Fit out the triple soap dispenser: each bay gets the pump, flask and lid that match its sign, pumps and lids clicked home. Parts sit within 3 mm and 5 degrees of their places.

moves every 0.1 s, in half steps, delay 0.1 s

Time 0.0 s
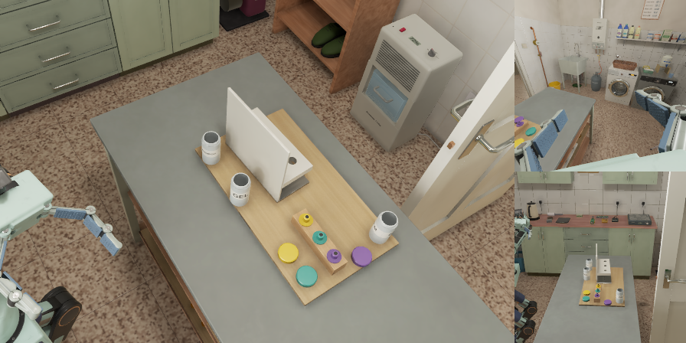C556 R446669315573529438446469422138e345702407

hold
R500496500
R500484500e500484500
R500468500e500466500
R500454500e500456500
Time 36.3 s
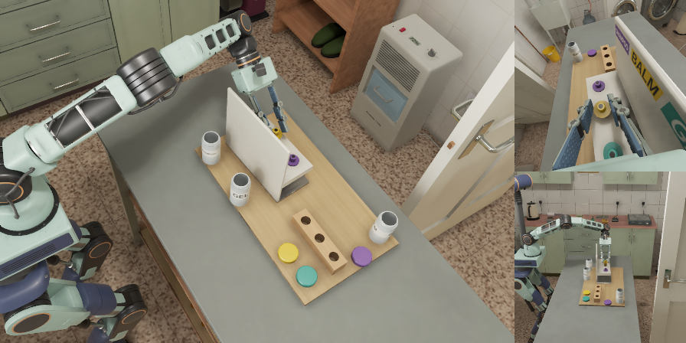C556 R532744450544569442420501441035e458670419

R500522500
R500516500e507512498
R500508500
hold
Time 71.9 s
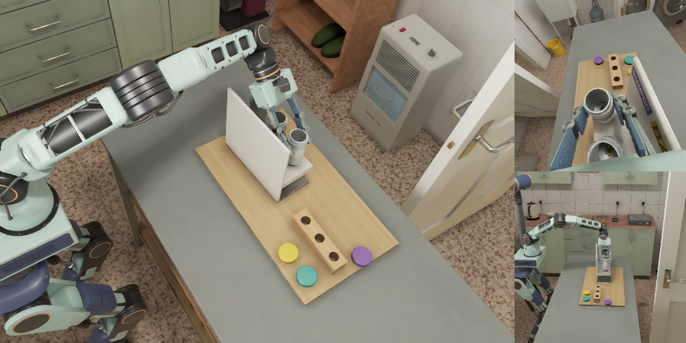C556 R544736434546573449425501434049e459662404

R500532500500500503500
R502530501
R500522500
R500520500
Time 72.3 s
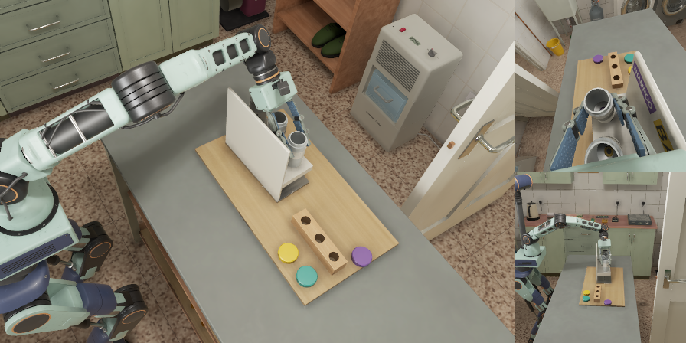C556 R544739434545573449425501434049e460663404

R501518498502500504500
R500512500
R500504500502500501500
hold
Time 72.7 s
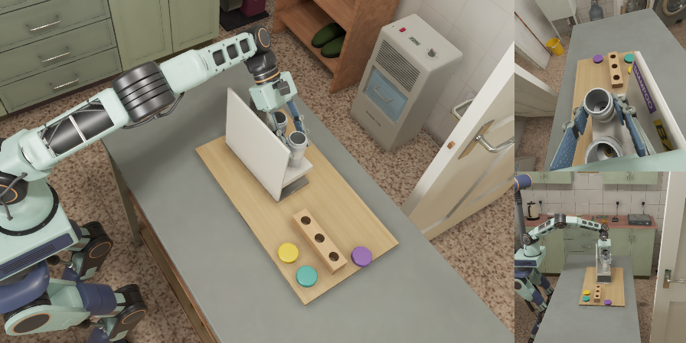C556 R544739434545574449425500434049e460663404

hold
R500504500500500500516
hold
hold
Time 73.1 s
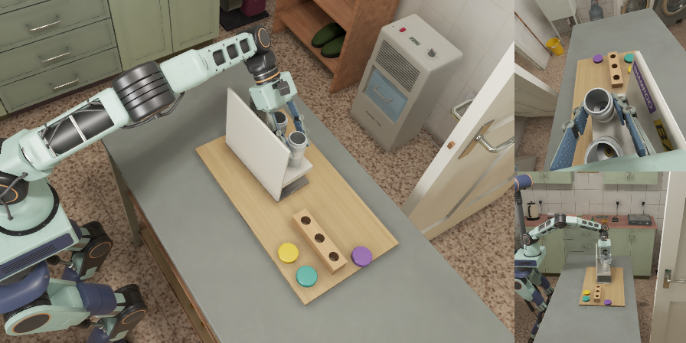C556 R544739434545573449425500434054e459663404

hold
R500498500
R496490505
R491480511
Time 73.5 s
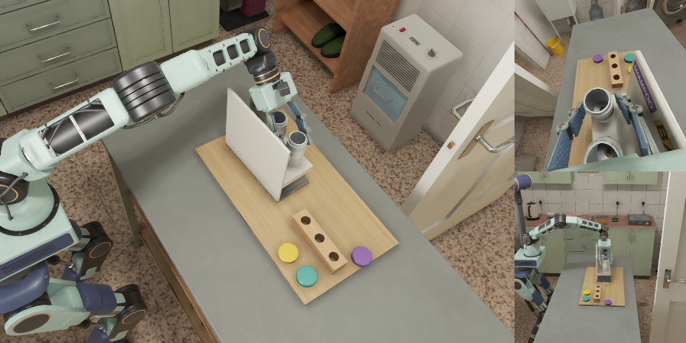C556 R544739434545574449425500434066e460663404

R485464519
R484450523500498500500
R495436516500496500500
R509432502500494500500
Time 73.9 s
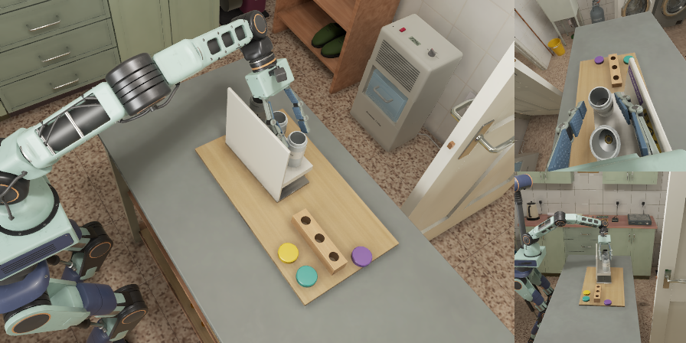C556 R541730439546574450426501433066e457660406

R522440482500490500500
R530454462498484499500
R539474439498478499500e490472436
R541490420498476499500e488472419
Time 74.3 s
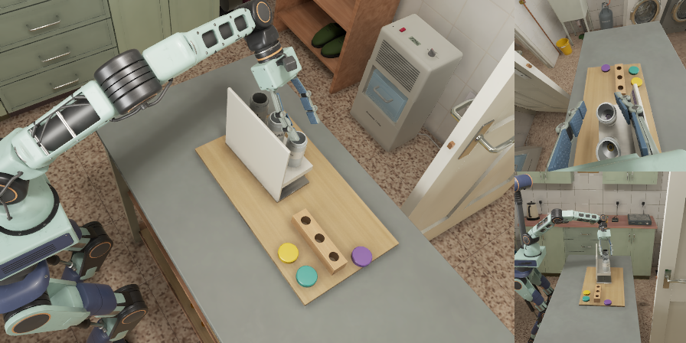C556 R546718433551573454432500426066e454654402

R535510408500474497500
R523526403500474497500
R512538405498474499500
R505546407498474499500
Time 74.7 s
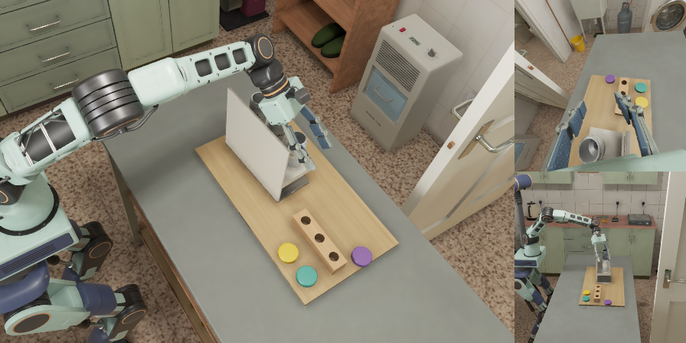C556 R553722413559572464448500415066e450648383

R497552408500476497500
R491554411500476497500e466488430
R486558415498476499500e468494431
R482560419500476500500
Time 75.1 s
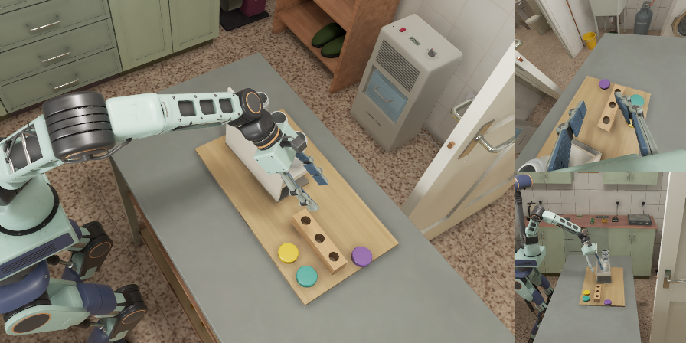C556 R552733393567571475465500406066e442644367

R477566420501476498500
R475566422501476498500
R477568423498476499500e480524428
R477568426498476499500e483538415
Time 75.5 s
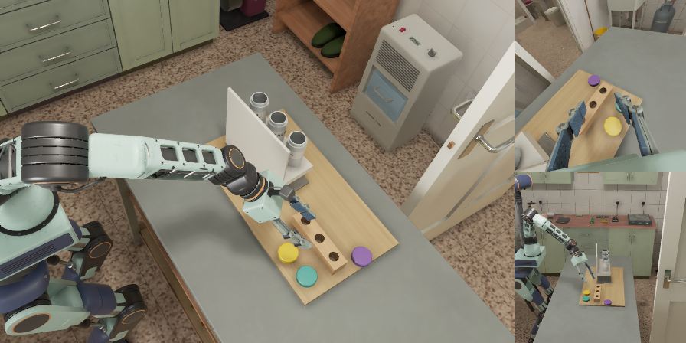C556 R547748375571570488483500401066e436644354

R481564437501480498500
R487556449501484498500
R496540466500490500500
R503526480498494499500
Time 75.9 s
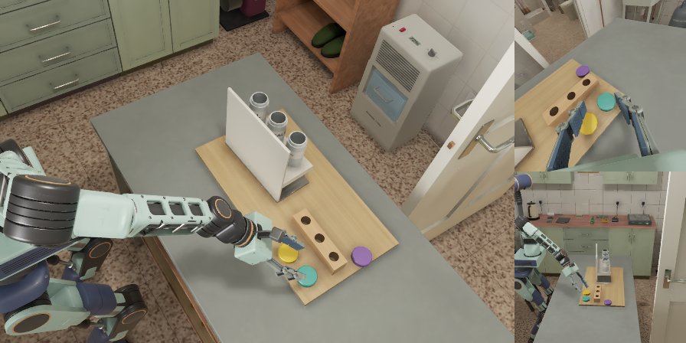C556 R543761362572569498497500400066e433654336

R503512492
R500504497500500500500
hold
R500500500
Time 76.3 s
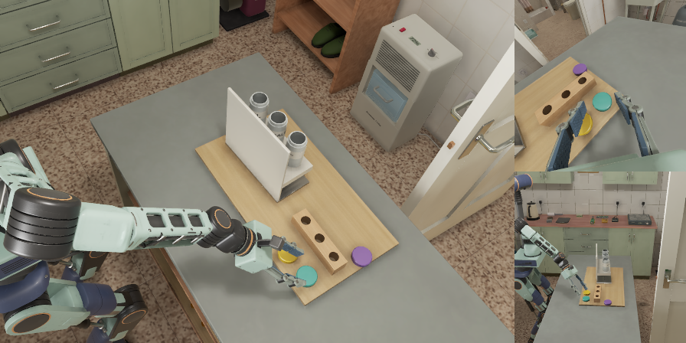C556 R543764361572569500500500400066e433657333

R502500501500500500504
R504504501
R508512499
R516524500
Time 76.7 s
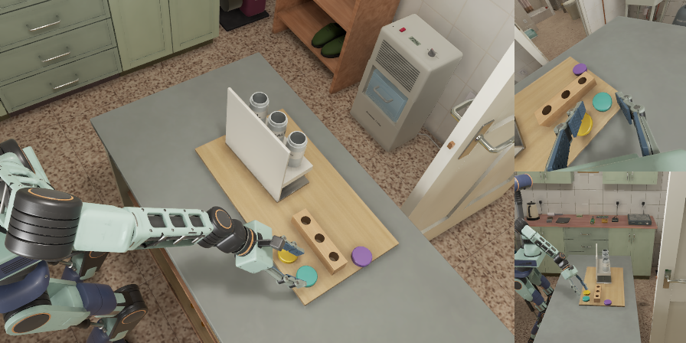C556 R544764361572569500500500400070e433658333

R522534502
R524538502
R524538499
R517528498
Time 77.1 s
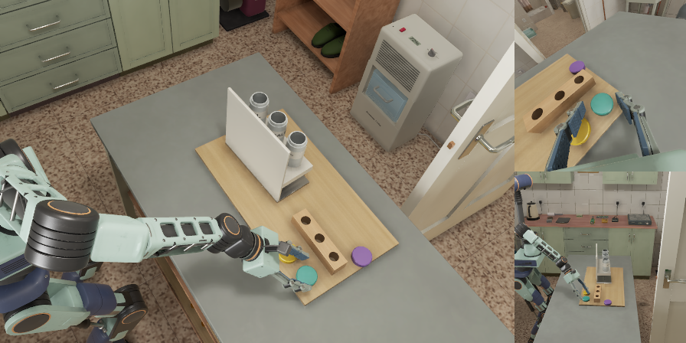C556 R548772361572569500500500400070e438664331

R510516497
R504506501
R502502501
hold
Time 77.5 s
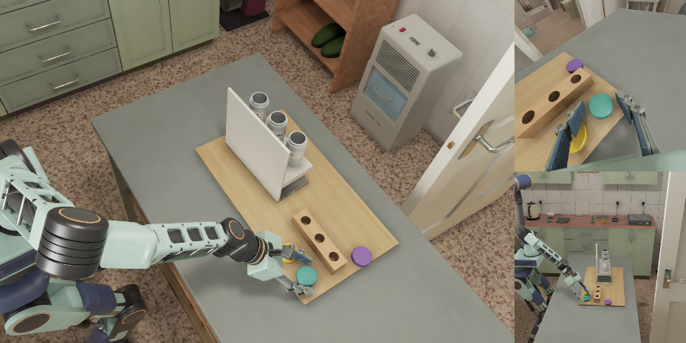C556 R550775361572569500500500400070e441669331

hold
R500500500500500500460
R500500500500500500460
R500500500500500500460
R500500500500500500460
R500500500500500500460
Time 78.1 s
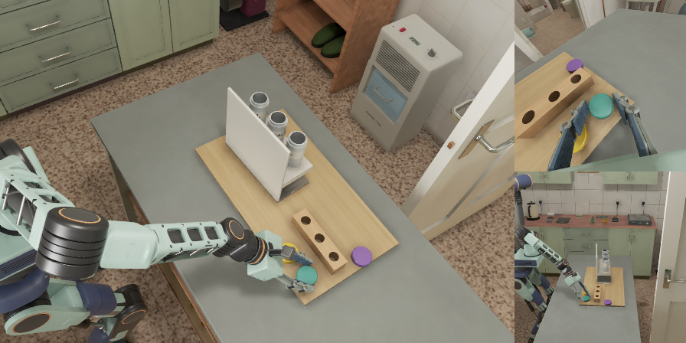C556 R550775361572569500500500400053e441669331

R500500500500500500490
R500494500500500500490
R500482500500500500490
R499466507
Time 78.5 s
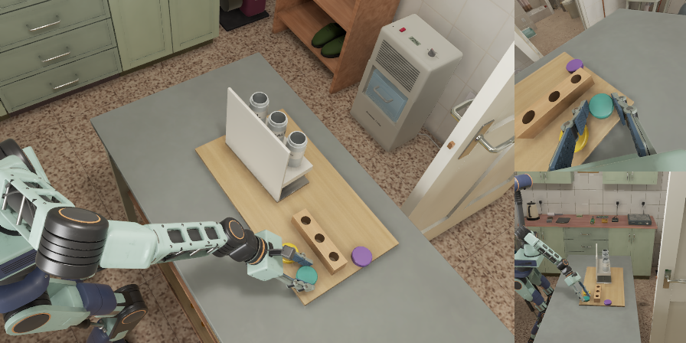C556 R550775361572569500500500400052e441668331

R498446519500496500500
R498430534500492500500
R503422551500490500500
R507422565499488502500
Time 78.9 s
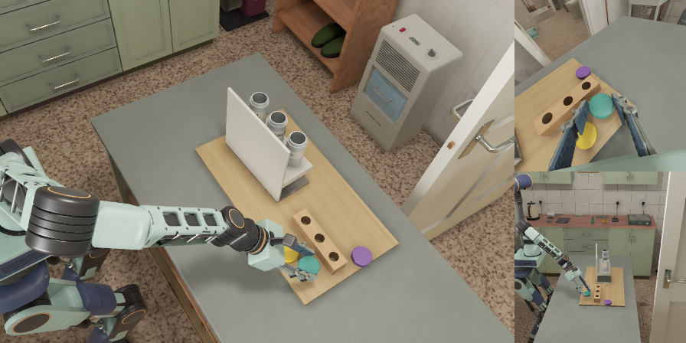C556 R550763365572569502503500400052e438658337

R510424572499486502500
R509432566500488500500
R507450552500492500500
R508462542500492500500
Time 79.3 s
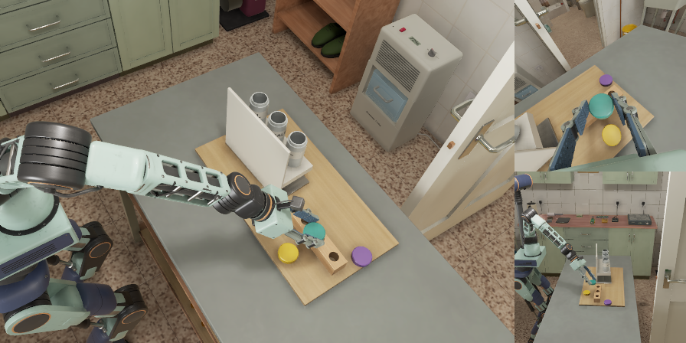C556 R552747379572569508512500401052e436643355

R506466541500492500500e495464606
R507456549500492500500
R508442560500490500500e484474610
R505442565499490502500e481482585
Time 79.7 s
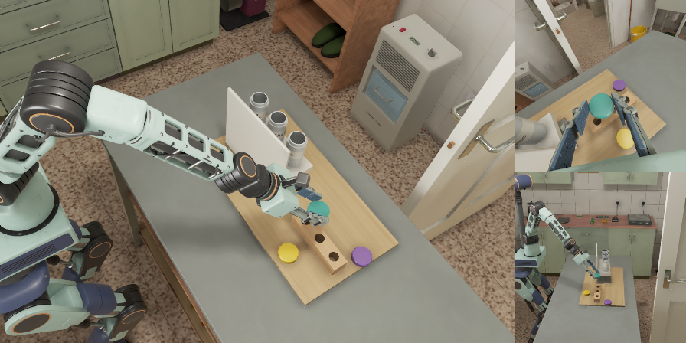C556 R554737390572568514519500402052e434635377

R500444571499488502500e476484565
R493446586500486500500e474486548
R478458592500484500500e471486536
R466468593501484498500
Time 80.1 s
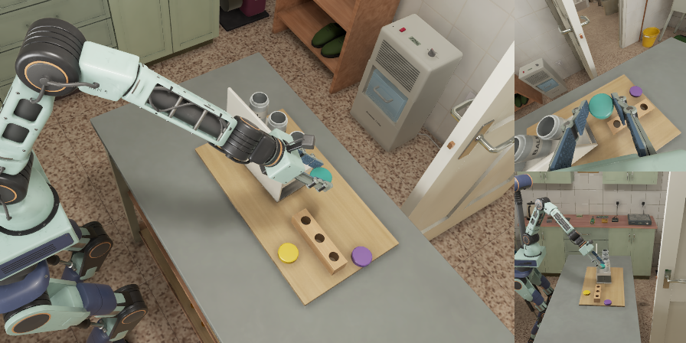C556 R553725406569569520528500404052e429632392

R456478593501484498500
R451488591500484500500
R445494592500484500500
R443498590500484500500
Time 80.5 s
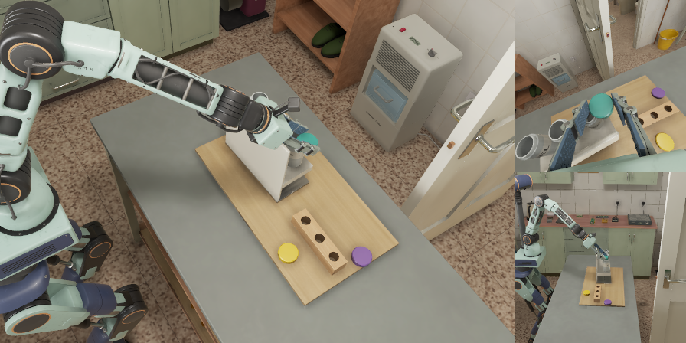C556 R545719426567569528539500408052e422628397

R443500588502484501500
R443502588502484501500
R441506586499484502500
R441508584499486502500
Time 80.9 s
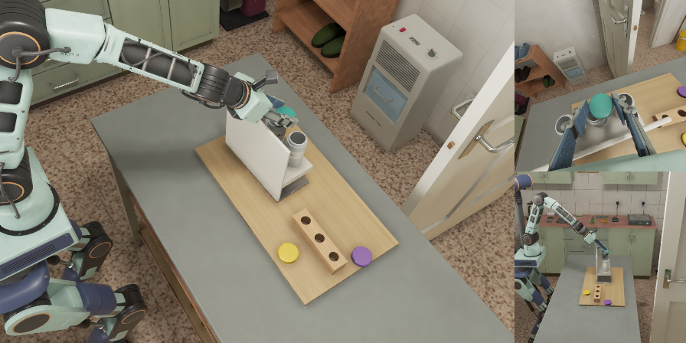C556 R532719446563569536550500413052e416626399

R449510574500488500500
R461514556500490500500
R474510538502492501500
R485506522502494501500
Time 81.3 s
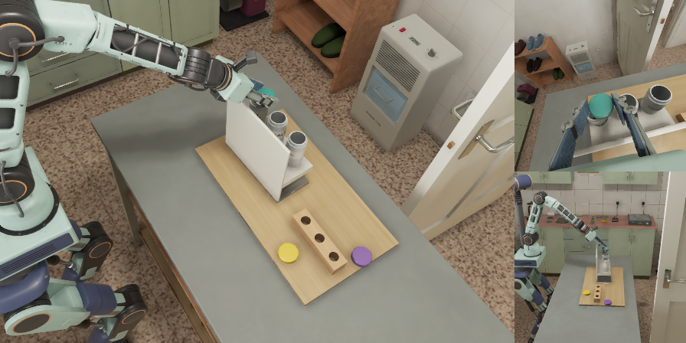C556 R521722462560569541557499418052e412625402

R497502508
hold
R500500500
hold
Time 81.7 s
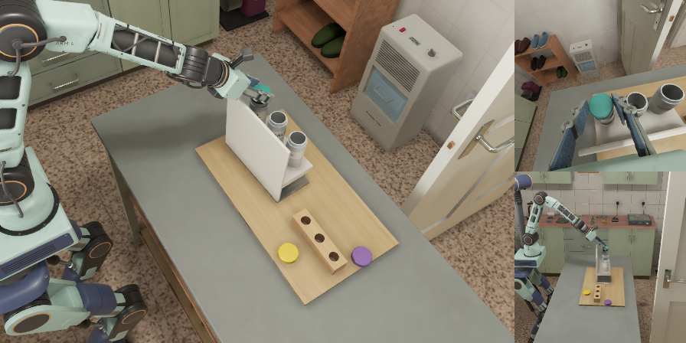C556 R519722465558569543560500420052e413626402

R500502500
R498510499
R498518499
R500518500
R500516500
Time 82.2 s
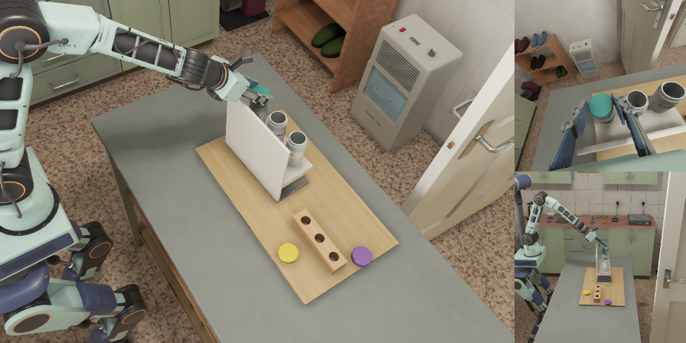C556 R519725465558569543559500420052e414626401

R500514500
R500512500
hold
hold
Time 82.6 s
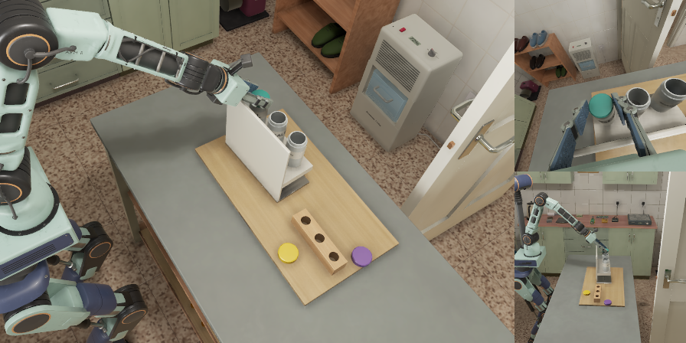C556 R519727465558569543559500420052e418627399

hold
R500504500499500502513
hold
hold
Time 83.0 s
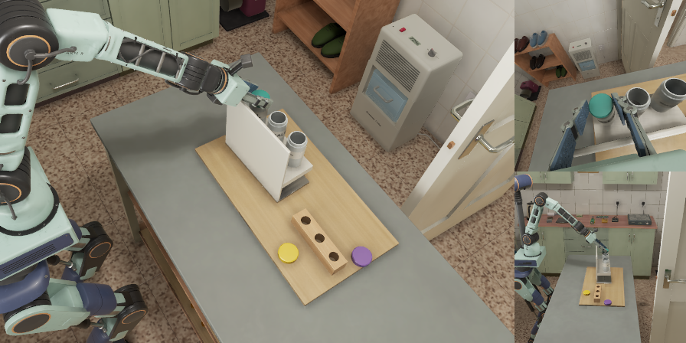C556 R519727465558569543559500420053e417627399

hold
R500496500
R498488499
R498480499
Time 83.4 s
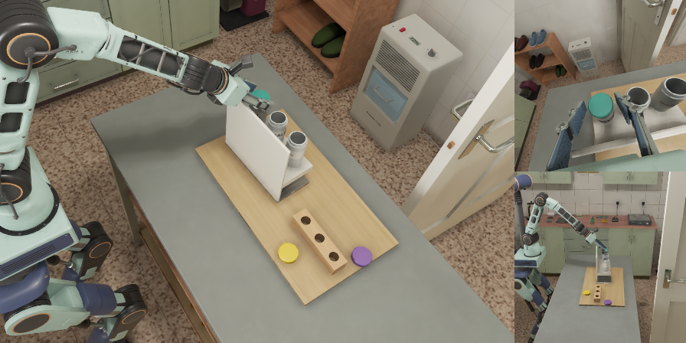C556 R519728465558569543559500420065e417627400

R497476500
R500480500
R500490500
hold
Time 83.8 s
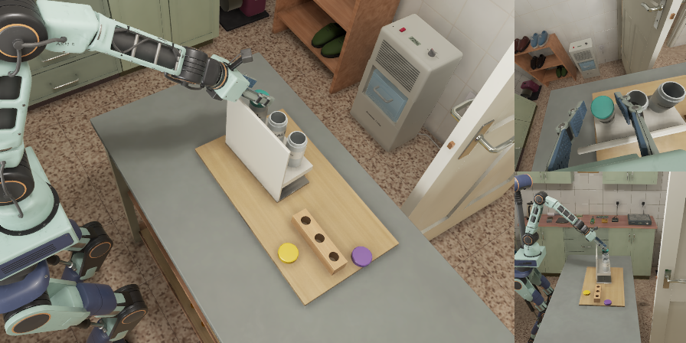C556 R519723465558569543560500420065e413626402

hold
R500500500
hold
R500500500501500498460
R500500500501500498460
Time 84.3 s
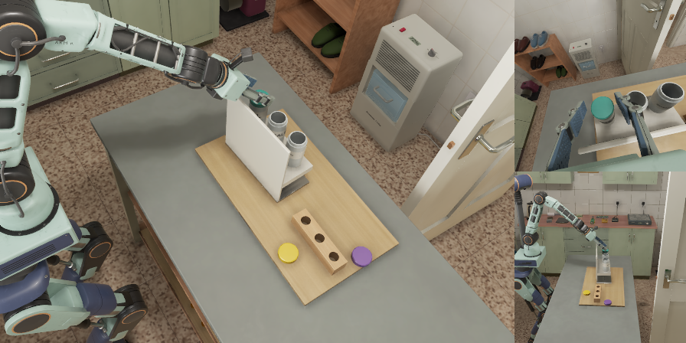C556 R519723465558569543560500420065e413626402

R501500498500500500460
R500500500500500500462
hold
R500500500
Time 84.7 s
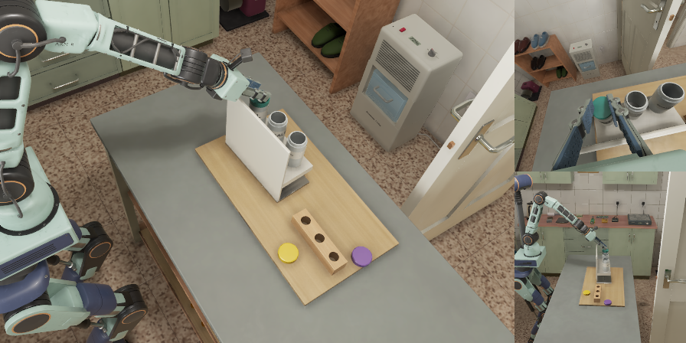C556 R519723465558569543559500420024e413625401

hold
hold
R500504500
R500516500499500502500
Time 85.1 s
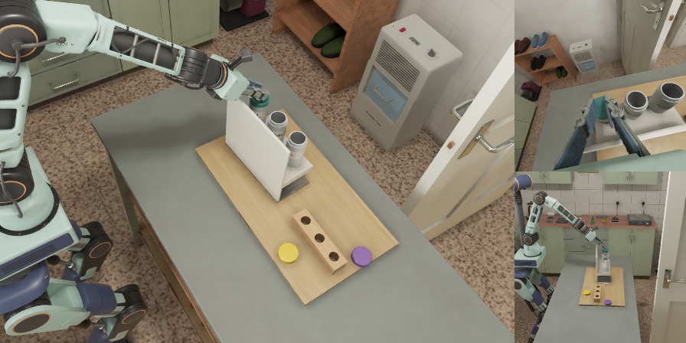C556 R519723465558569543559500420020e413625401

R500526500
R502530501498500503500
R502538501
R502546501495500506500
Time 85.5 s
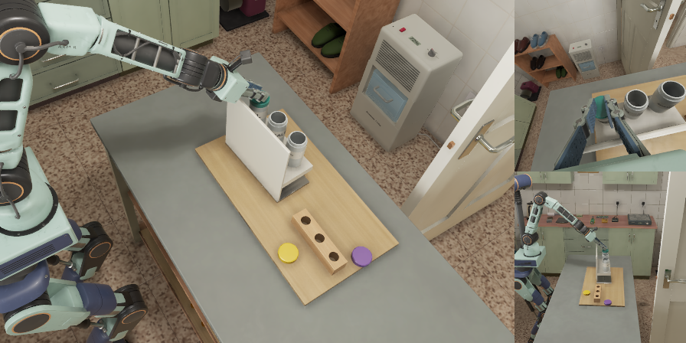C556 R519724465559569543559500419020e415626401

R502550501
hold
hold
R502552501
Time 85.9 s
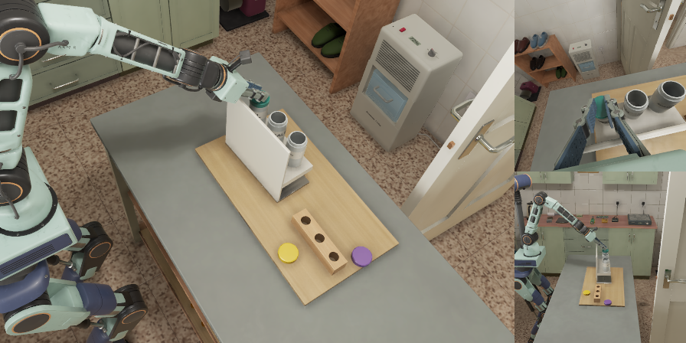C556 R519724465559568543559500419020e415626401

R502554501
R502554501495500509500
hold
hold
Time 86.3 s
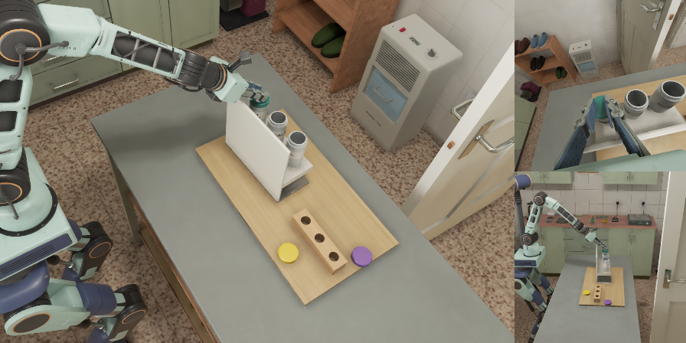C556 R519724465559568543559500419020e416626401

R502536501495500506500
R502518501498500503500
R500502500499500502500
R501490498
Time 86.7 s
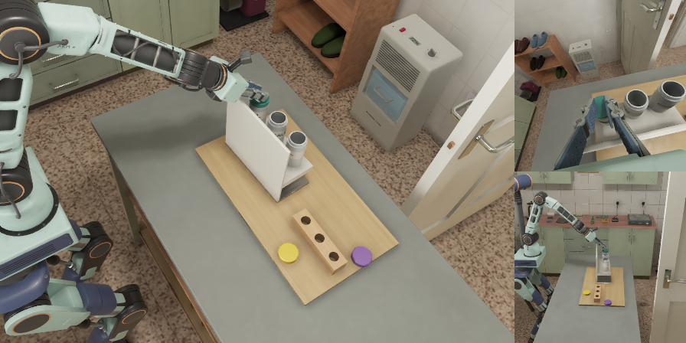C556 R519724465559569543559500419020e414626401

R500486500500500500500
hold
R501500498
hold
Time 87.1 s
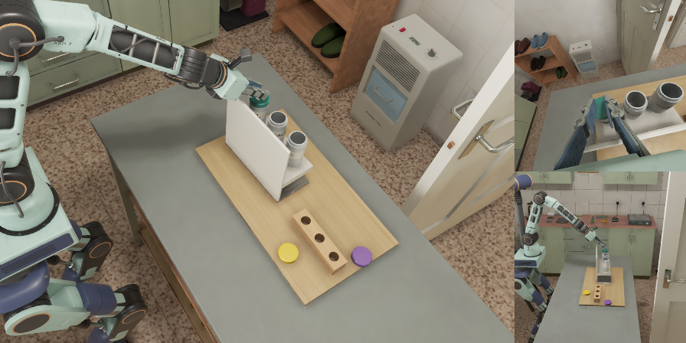C556 R519722465559569543559500419020e412625402

hold
hold
R498490496500500500540
R494478488500500500540
R492464468500500500540
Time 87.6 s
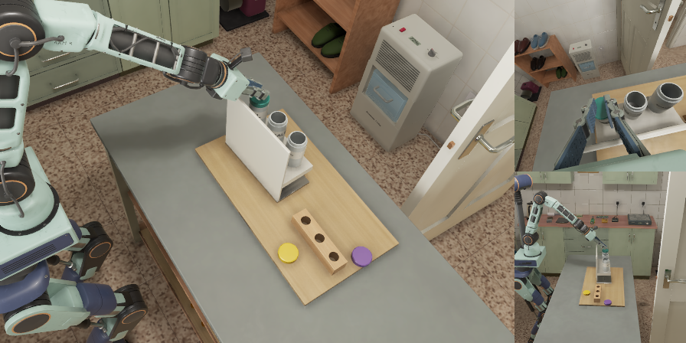C556 R519722465559569543559500419021e412625402

R491458444500500500540
R492458420
R495464404499502502500
R498478396
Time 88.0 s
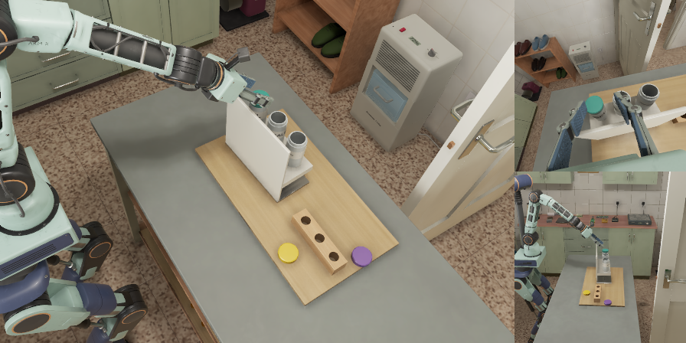C556 R517713453559569543559500419069e403622396

R499496395499502502500
R504516396500504500500
R509536399499504502500
R515550407497504500500
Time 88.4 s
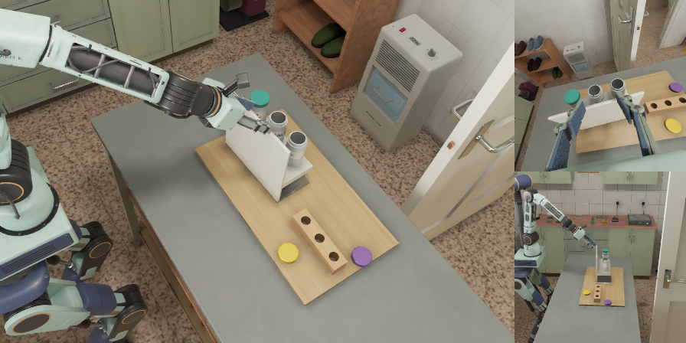C556 R516711430559569542557500418070e398621391

R519562413
R520566417500504500500
R522570418499504502500
R524570419499504502500
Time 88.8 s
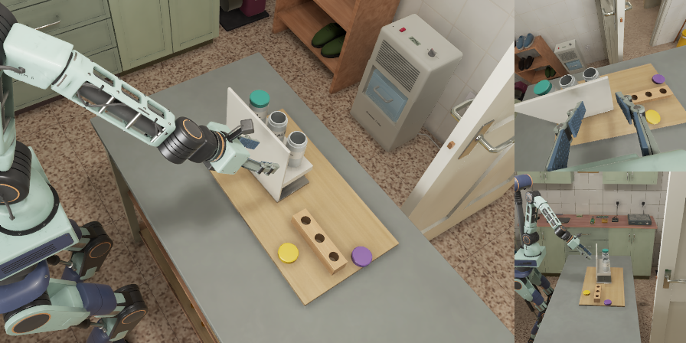C556 R520724410560569540555500417070e408623390

R525572420500504500500
R527572422500504500500
R525572423497504500500
R526572426497504500500
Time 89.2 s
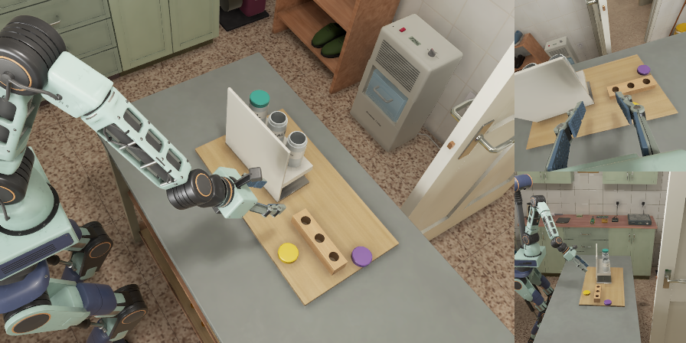C556 R526740392561570538553500415070e424629386

R526572429500504500500
R525568436500504500500
R523560449
R518544468498504499500
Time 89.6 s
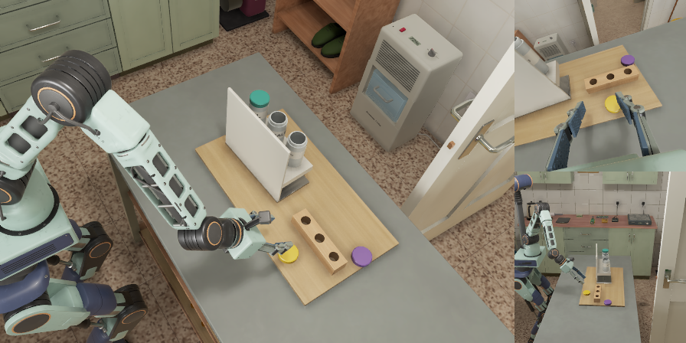C556 R531756377561570537551500414070e439639380

R511530483
R505512494
hold
hold
